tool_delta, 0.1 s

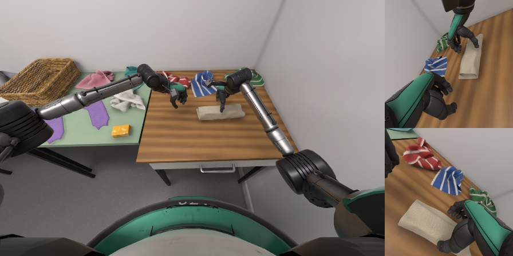R 141 469 471, 0 99 -10, -4 10 99, 71, tips 15 4 124, 21 90 125, 4 90 126, -13 90 121, -27 91 109. L -63 445 449, 0 100 0, -67 0 -74, 26, tips 15 -26 124, 21 -68 125, 4 -68 125, -13 -68 122, -27 -70 109. Base. Head 0 52. Camera 1346, 0 82 57, 100 0 0

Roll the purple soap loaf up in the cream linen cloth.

R501482499486499500499t500500500i500500500m500500500r500500500l499500500 L500500500500500500501t500500500i500499500m500500500r500500500l500501499 B500500500
